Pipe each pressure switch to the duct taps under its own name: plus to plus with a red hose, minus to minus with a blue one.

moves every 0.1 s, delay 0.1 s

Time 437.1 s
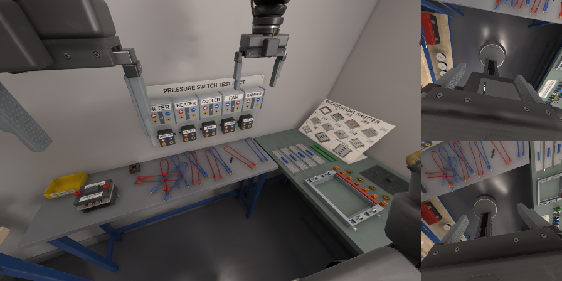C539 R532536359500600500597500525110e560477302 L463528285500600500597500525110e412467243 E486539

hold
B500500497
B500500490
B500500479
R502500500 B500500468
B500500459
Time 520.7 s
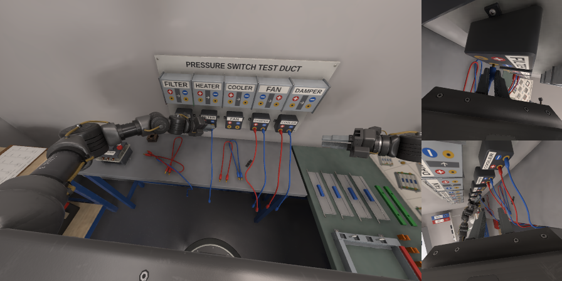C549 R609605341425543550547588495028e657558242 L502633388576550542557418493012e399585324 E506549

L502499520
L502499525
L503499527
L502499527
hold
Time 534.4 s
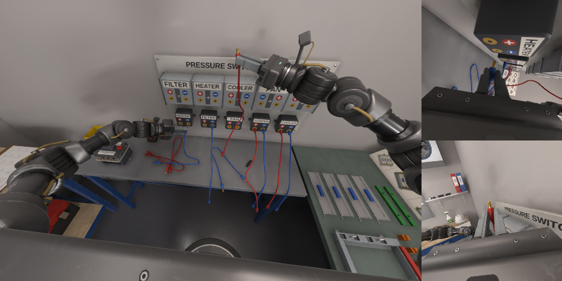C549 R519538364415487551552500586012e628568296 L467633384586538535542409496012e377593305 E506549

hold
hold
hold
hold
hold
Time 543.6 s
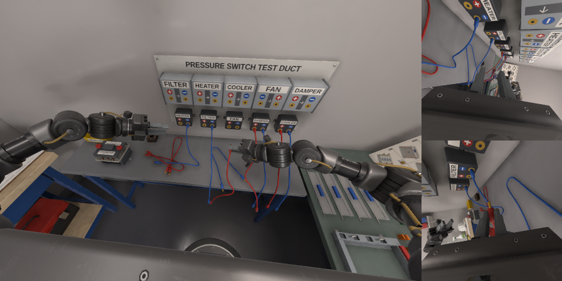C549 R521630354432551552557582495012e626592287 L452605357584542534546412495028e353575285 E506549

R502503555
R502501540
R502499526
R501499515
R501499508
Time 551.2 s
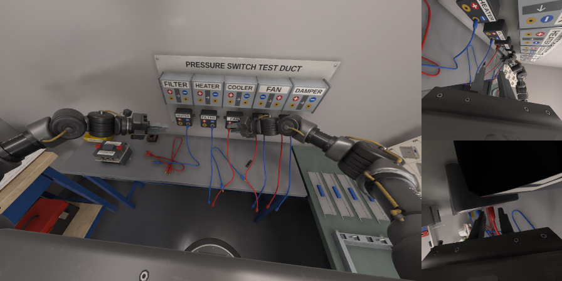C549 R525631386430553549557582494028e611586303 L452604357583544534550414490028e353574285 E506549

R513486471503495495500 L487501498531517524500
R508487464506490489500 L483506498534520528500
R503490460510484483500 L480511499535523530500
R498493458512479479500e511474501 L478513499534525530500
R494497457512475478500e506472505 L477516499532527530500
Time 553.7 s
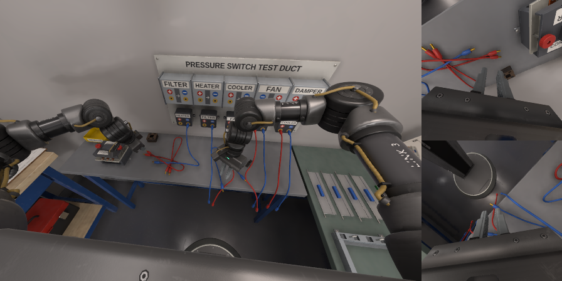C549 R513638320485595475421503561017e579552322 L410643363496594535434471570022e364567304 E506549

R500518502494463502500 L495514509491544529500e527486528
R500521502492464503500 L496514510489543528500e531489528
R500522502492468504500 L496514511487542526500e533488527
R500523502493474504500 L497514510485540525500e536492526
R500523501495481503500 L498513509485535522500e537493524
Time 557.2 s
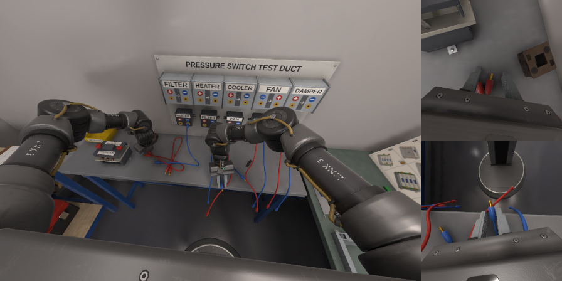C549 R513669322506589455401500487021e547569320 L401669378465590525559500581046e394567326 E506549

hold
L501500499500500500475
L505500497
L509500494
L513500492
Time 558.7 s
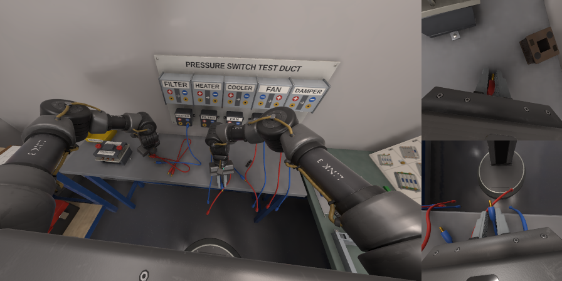C549 R513669322506589455401500487013e547569320 L407669374466590525559500581008e395567327 E506549

hold
hold
hold
hold
hold
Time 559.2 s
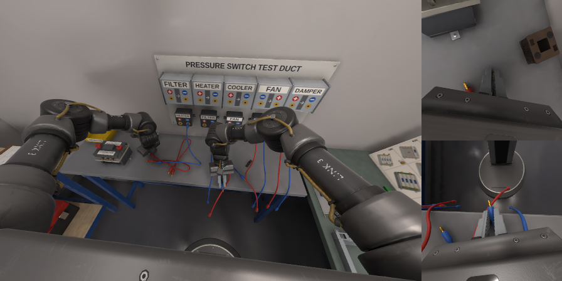C549 R513669322506589455401500487011e547569320 L407669374465590525559500581004e395567327 E506549

hold
hold
R500494499 L500500500500500500517
R500485500499501501500
R501468504
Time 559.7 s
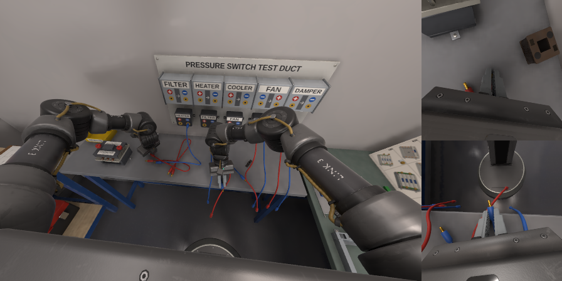C549 R513668322506589455401500487012e547569320 L407669374465590525559500581004e395567327 E506549

R501453509500501500500 L500499500
R501439517502506499500 L500493499
R501430522504513498500e517443504 L499486499500500501500
R501427525506523498500e525440500 L498483499501501502500
R502428526508531497500e533445497 L498483498
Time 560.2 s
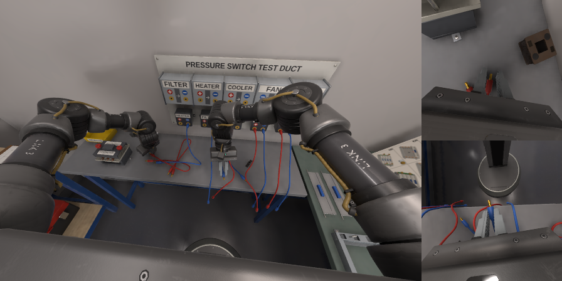C549 R513644328503590457400501496012e554550322 L407667373465590525559500581021e395565326 E506549

R502430525510536498500e541455494 L498483498
R501428524513537500500e546461491 L498483499500500501500
R500429521515536504500 L499489499
R501428520515536508500
R501429518513536514500
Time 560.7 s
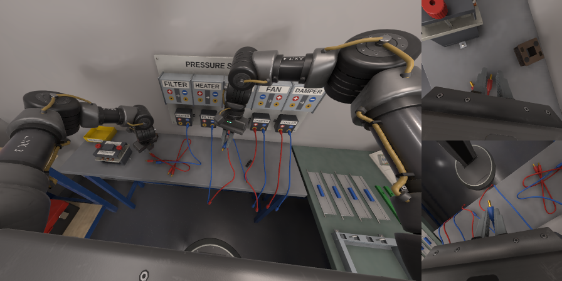C549 R513607340484597481415496553012e575527319 L406659373464589527559500580021e392560326 E506549

R500429515511535519500
R500430511505535525500
R500433507499534530500
R501439502490533534500e552516480
R501443497483532536500
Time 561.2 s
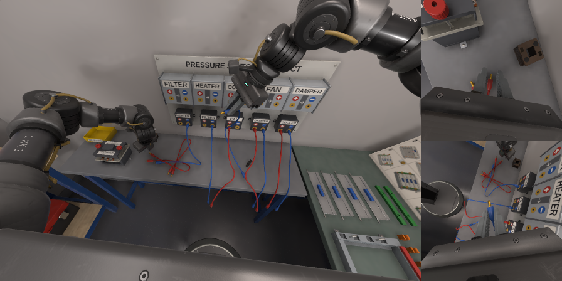C549 R513571347449585515470466589012e603522309 L406659373463589526559500580021e392560326 E506549

R502451491476529536500
R502457485471527535500
R503466479467524534500
R504473474464521533500
R507485472461518533500
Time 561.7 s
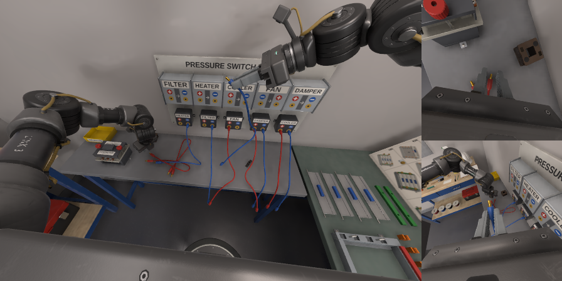C549 R514546342417551522530508595012e623536300 L406659373463589526559501580021e392560326 E506549

R511499472460516531500e530548474
R516525479462514526500e530552468
R519548488468512518500e527551465
R518568497476513507500e520542469
R516579502483514497500
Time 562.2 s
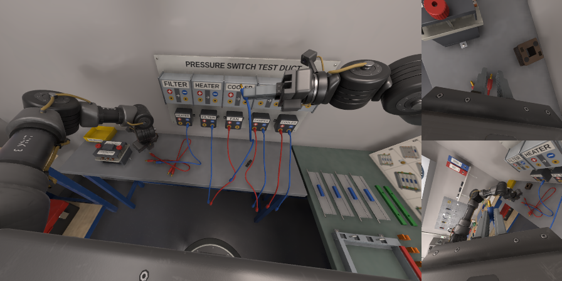C549 R521551331406522526533575557012e638560287 L406658373463589527559500580021e392560326 E506549

R511583505486516490500
R508585506486518488500
R505584505486519488500
R503585505486519489500
R501583508487518488500e480530512
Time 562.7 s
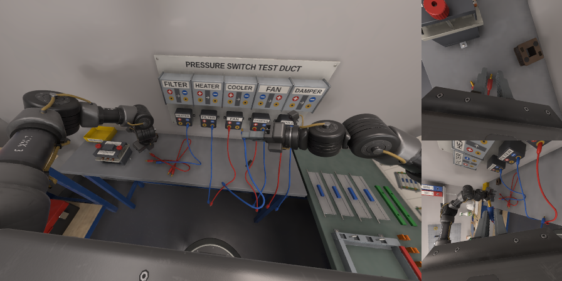C549 R527593333420542543554581522012e639576280 L406659373463589527559500580021e393560326 E506549

R501580514489517487500e476527516
R506564534492513486500
R511544555495508487500
R513524569497503490500
R512512570499501494500
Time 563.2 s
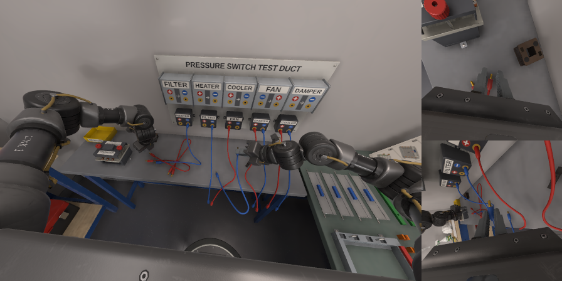C549 R529629346444565551573569493012e628587289 L406659373463589527559500580021e393560326 E506549

R509504561
R506501548e484493517
R504500532
R503498521
R501499510
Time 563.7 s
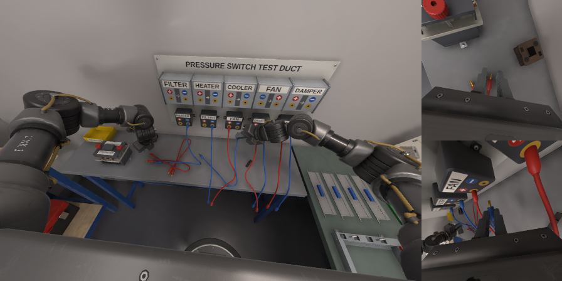C549 R533633374448568551576564492012e618584299 L406659373463589526559500580021e393560326 E506549

R500499505
hold
hold
hold
hold
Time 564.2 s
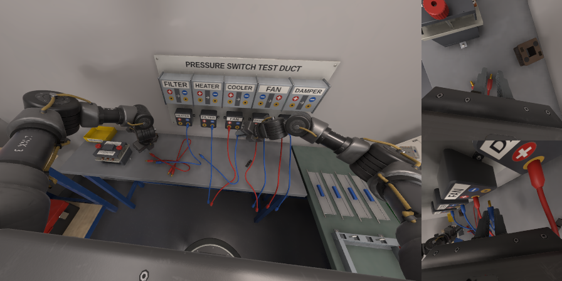C549 R533633377448568551576565492012e617584300 L406659373463589526559500580021e392560326 E506549

R501499504497498500500
R501498509495496501500
R500497511
R500499509
R501499507
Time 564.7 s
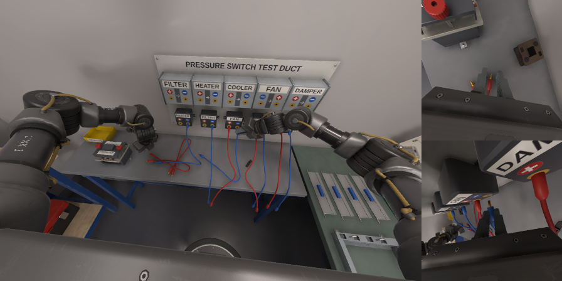C549 R534632380445570546576565492012e614582302 L406659373463589526559500580021e392560326 E506549

R501499506
R501499506
R500500507
R501500508
R501500511
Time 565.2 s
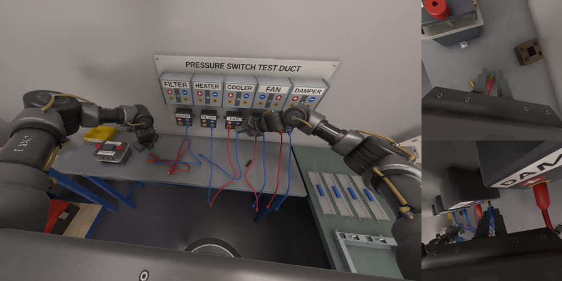C549 R534632383445570545576565492012e612582305 L406658373463589527559500580021e392560327 E506549

R501500512
R501500511501501500500 L499502502
hold
hold
hold
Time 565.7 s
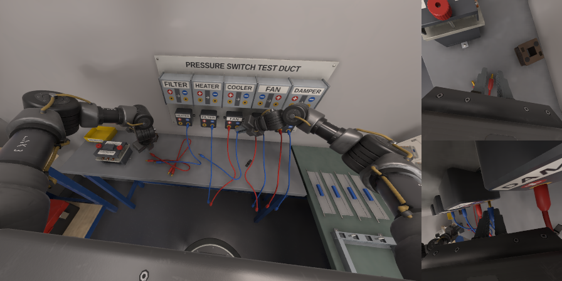C549 R534632383445571544576564492012e611581306 L406658373463589527559500580021e392560327 E506549

R501498504
R501498499
R501498495 L501501502
R501499493
hold
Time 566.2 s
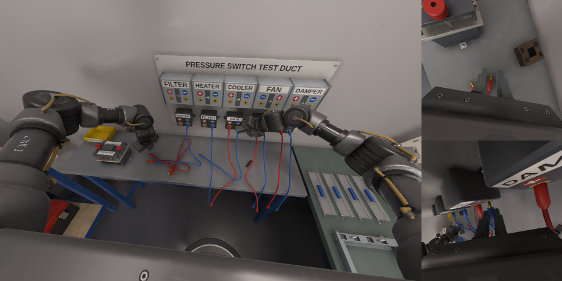C549 R534632381445570546576565492011e613581303 L406659373463589526559501580021e392560326 E506549

R500500498
R500500502
R500501505
R500500506
R501500506
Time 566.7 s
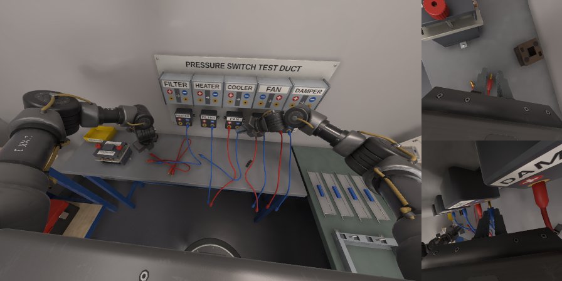C549 R534632382445570546576565492012e613582303 L406659373463589526559500580021e392560326 E506549

R501499507
R502499510
hold
hold
R501499510
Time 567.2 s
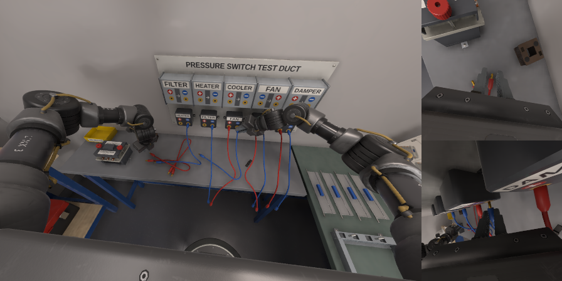C549 R534632384445571544576564492011e611581306 L406658373463589527559500580021e393560327 E506549

hold
hold
R502499514
R503499520
R503499526e491492508
R504499531e490493508
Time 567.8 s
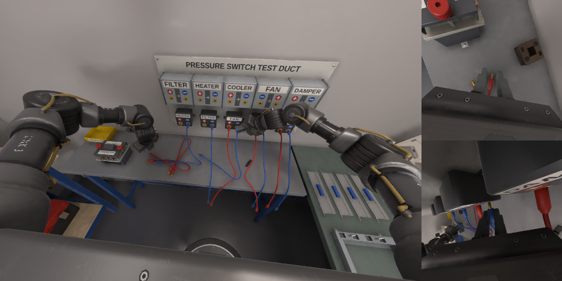C549 R534632385444571542576565493011e610581307 L406658374463589527559500580021e392560328 E506549

R505498533 L500504505
R505498533
hold
R507494523 L501503505
R501503504499500500500 L501502503
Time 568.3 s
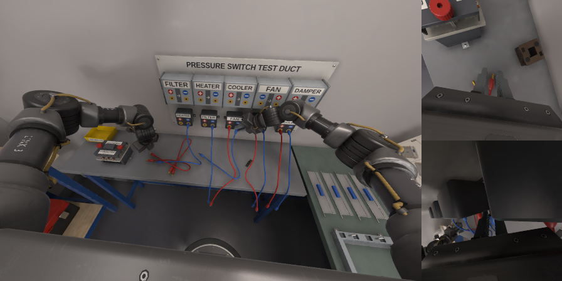C549 R534633388444572541577564492012e608579309 L406658373464589527559500580021e393560328 E506549

hold
hold
hold
hold
hold
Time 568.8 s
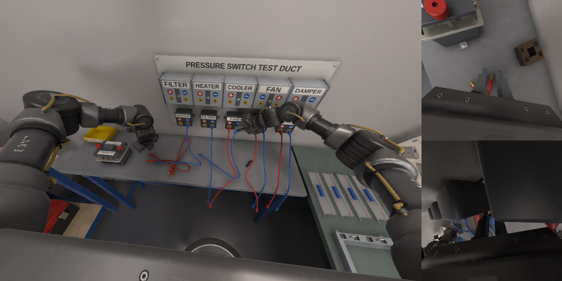C549 R533634387445572541577563492012e607579308 L406659373463589527559500580021e393560327 E506549

hold
hold
hold
hold
R502499497 L504495499
R501496489 L507488496
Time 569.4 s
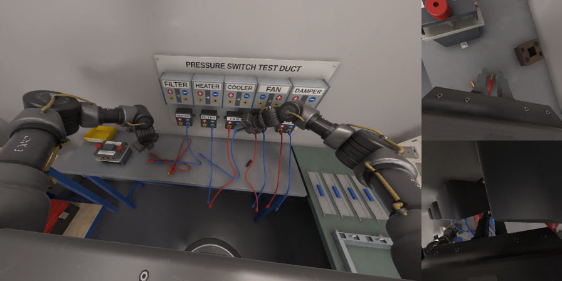C549 R533634387445572541577563492012e607579309 L406659373464589527559500580021e393560327 E506549

R498487475500498501500 L514475492
R495477463503496500500 L520464486
R491461456509490498500e516499491 L528451481e517452507
R489448456514484496500e525478490 L533443479501499499500e525434507
R488438462518480494500e523464494 L536437479503497494500e519431499
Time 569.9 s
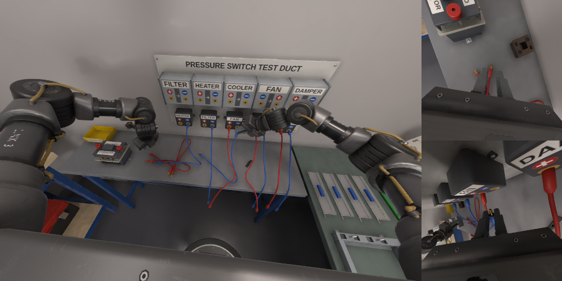C549 R531625374443571540578563500012e615579303 L414645368464589527560500580021e395549328 E506549

R487433468520478494500e517460498 L538439479505495488500e504439489
R483430474521477493500 L540439480508493482500e491446481
R481427479522477493500 L541439480509492478500
R482426484523478493500 L543439482509490474500
R483427488523479493500 L545441484508490472539
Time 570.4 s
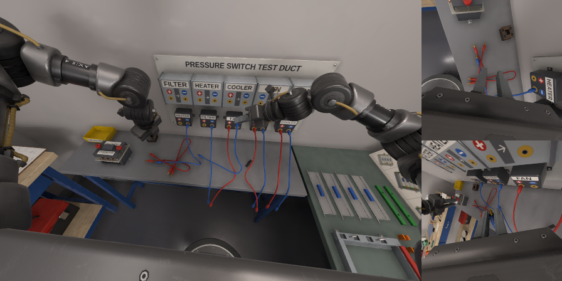C549 R524591359435564542575545548012e622560302 L434613357482592535550478584021e396519322 E506549

R483426492523481494500 L547442485507489468500
R481427495522482494500e490456505 L548444486505489465500e469487472
R479430497520485495500e486456505 L548445488503488461500e467496474
R479435499517488495500e484459504 L548447490501489459500e468505478
R482446501511492497500e482464504 L548449491499490457500
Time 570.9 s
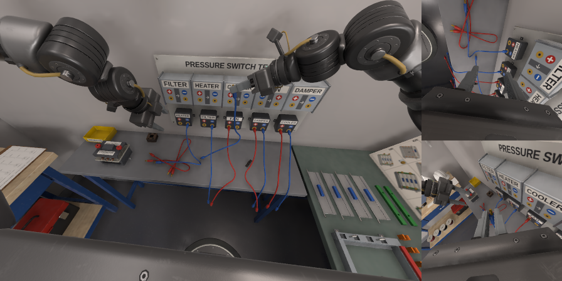C549 R515555355428555542557512582012e618539305 L457585350525586546512451586060e381510309 E506549

R485458503505496499500 L550450493496491455500
R490472504 L551453495492493454500
R494483503 L551457497490495455500
R497492502 L550462499489498457500e495536511
L548467501488500460500e500537516
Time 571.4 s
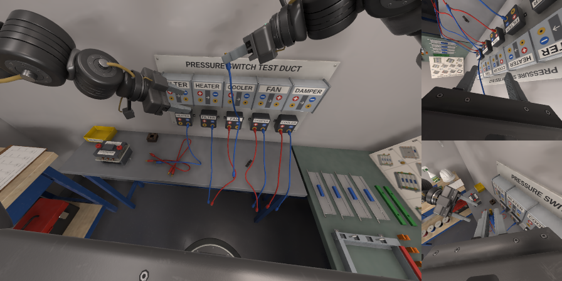C549 R508535355426552542550502586012e611526307 L482561346571553547466468588060e371521305 E506549

L541475505490502469500e509530519
L534483506493502479500
L525491506497501489500
L517497504
L508499502
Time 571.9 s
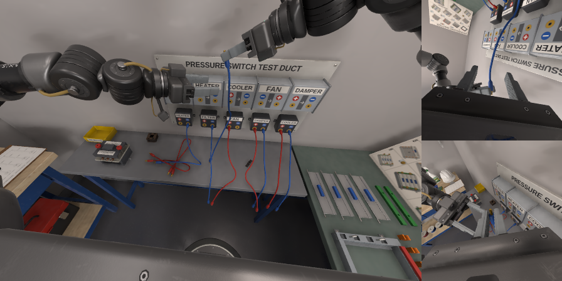C549 R508534355426552542550502586012e610526306 L501550347589522540459500591060e376533314 E506549

hold
L500499500
hold
hold
hold
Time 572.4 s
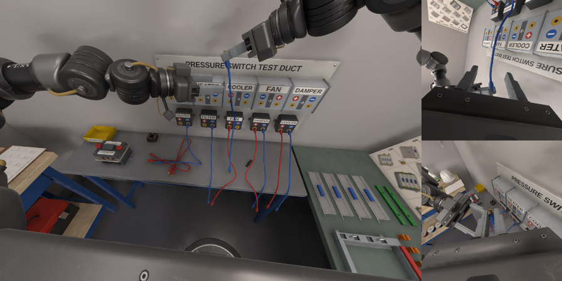C549 R508534355426552542550502586012e610526307 L503550348589521540459500591060e378533315 E506549

hold
hold
L505499503
L513499507500500500470
L523502511
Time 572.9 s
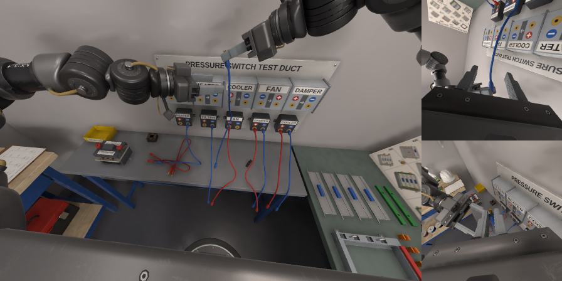C549 R508534355426552542550502586012e610526307 L504549349589521540459500591060e379533316 E506549

L530506513
L532507513
L528506512
L519504508
L511502505
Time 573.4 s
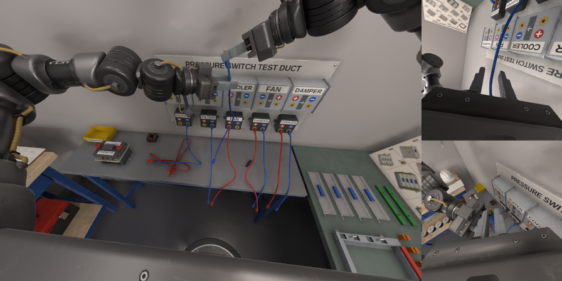C549 R508535355426552542551502586012e610526306 L517552354589521540459500591030e391534324 E506549

L505501502
hold
hold
L500500499500500500470
Le499496499
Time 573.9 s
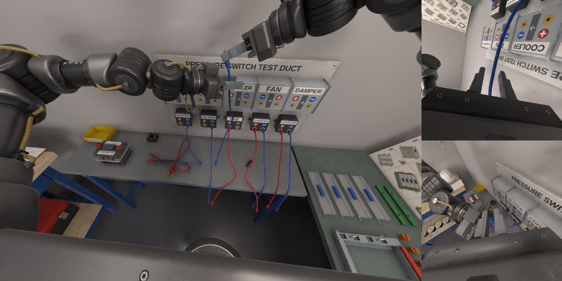C549 R508534355426552542550502586012e610526307 L521553356589521540459500591030e395535326 E506549

hold
hold
hold
hold
hold
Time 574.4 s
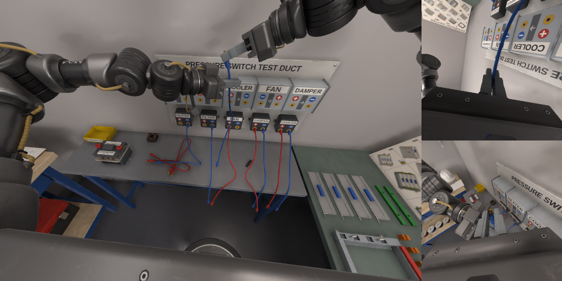C549 R508535355426552542550502586012e610526307 L521553356589521540459500591004e395534326 E506549

hold
hold
hold
hold
hold
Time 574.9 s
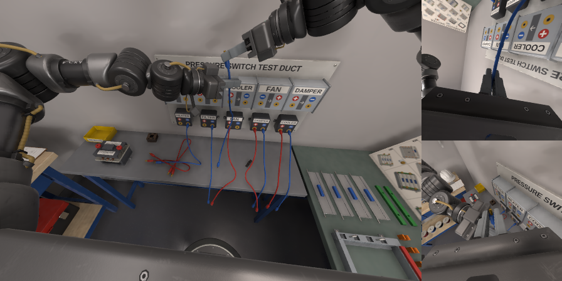C549 R508535355426552542550502586012e610526307 L521553356589521540459500591004e395534326 E506549

hold
hold
R500500500500500500524
hold
hold
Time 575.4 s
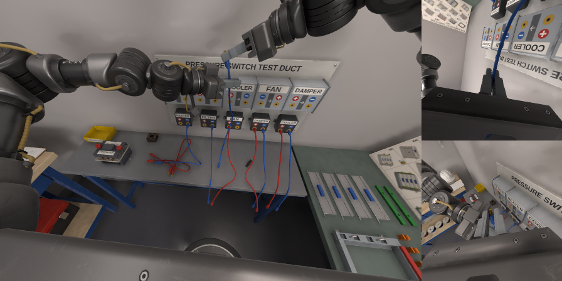C549 R508535355426552542550502586012e610526307 L521553356589521540459500591004e395534326 E506549

hold
hold
hold
hold
hold
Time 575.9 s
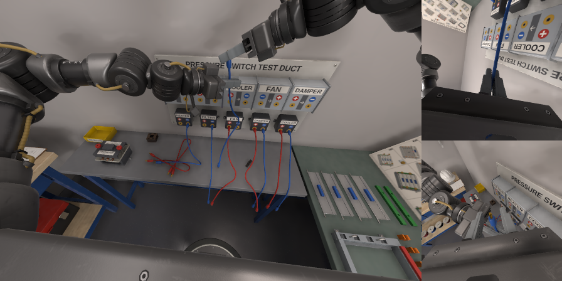C549 R508535356426552542550502586036e610526307 L521553356589521540459500591004e395534326 E506549

hold
hold
hold
hold
hold
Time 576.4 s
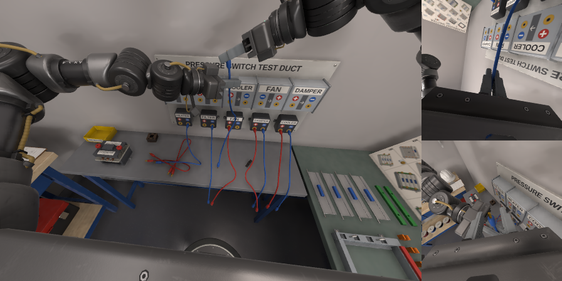C549 R508535356426552542550502586036e610526307 L521553356589521540459500591004e395534326 E506549

hold
hold
hold
hold
hold
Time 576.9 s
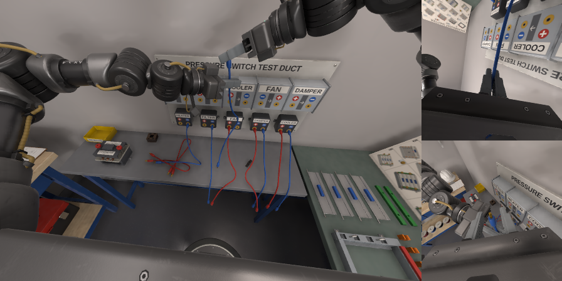C549 R508535356426552542550502586036e610526307 L521553356589521540459500591004e395534326 E506549

hold
hold
R502499498504500505500
R504499497508500512500
R506501496514499524500
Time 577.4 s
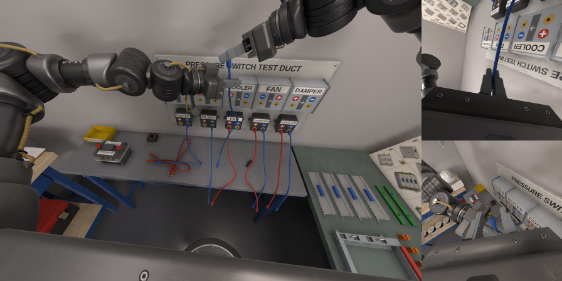C549 R508534355425550543550501586036e612527306 L521553356589521540459500591004e395534326 E506549

R508502495520498533500
R508504495522499537500
R507505496521500535500
R501504499515500526500
R495503502510500516464
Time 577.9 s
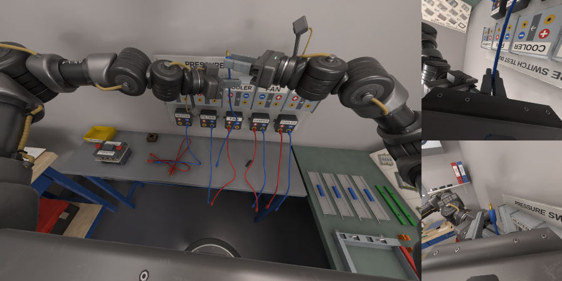C549 R510536353413493549549500587036e623569300 L520553356589521540459500591004e394534326 E506549

R494501502
Re497506500
hold
hold
hold
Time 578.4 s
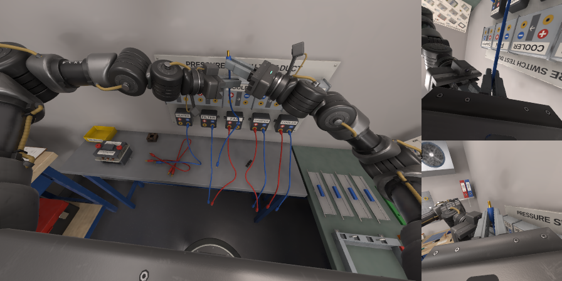C549 R510537354415476547549499587012e620582298 L521553356589521540459500591004e395534326 E506549

hold
R498500500
hold
hold
hold
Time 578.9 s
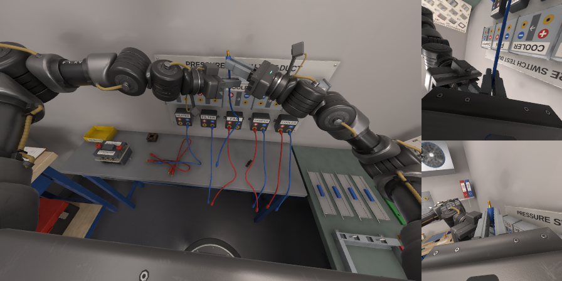C549 R510537354415476547549499587012e620582298 L521553356589521540459500591004e395534326 E506549

hold
hold
hold
L500500500500500500540
L500500500500500500540
